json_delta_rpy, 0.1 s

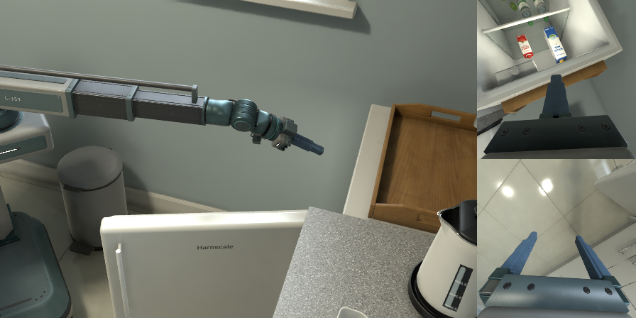R 775 5 744, 0 0 -100, 0 100 0, 80. L 551 932 867, 37 79 -48, -77 55 32, 0. Camera 1568 128 1888, -67 37 -64, 46 89 3

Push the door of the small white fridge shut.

{"left": {"position": {"x": 3.0, "y": -5.3, "z": 0.4}}}
